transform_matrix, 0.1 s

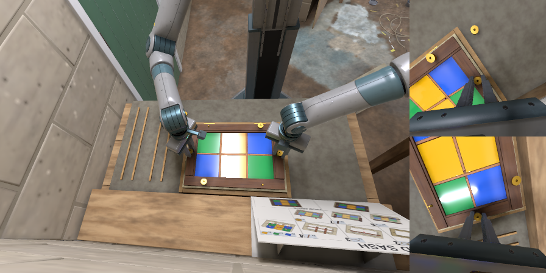R 550 -359 76, 0 0 -100, 91 -42 0, 22. L 549 -5 74, 0 0 -100, 44 90 0, 21. Base. Camera 880 -162 881, -44 -15 -89, -8 99 -13
right matrix: 0.418 0.908 0.000 0.550 0.908 -0.418 -0.001 -0.359 -0.001 0.001 -1.000 0.076; gripper: 0.022
left matrix: -0.899 0.438 -0.002 0.549 0.438 0.899 0.001 -0.005 0.003 0.000 -1.000 0.074; gripper: 0.021
base: 0.000 0.000 0.000

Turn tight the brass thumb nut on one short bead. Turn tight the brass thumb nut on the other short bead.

right matrix: 0.646 0.764 -0.001 0.549 0.764 -0.646 0.000 -0.359 0.000 -0.001 -1.000 0.075; gripper: 0.000
left matrix: -0.895 0.446 -0.002 0.550 0.446 0.895 0.002 -0.005 0.003 0.000 -1.000 0.075; gripper: 0.000
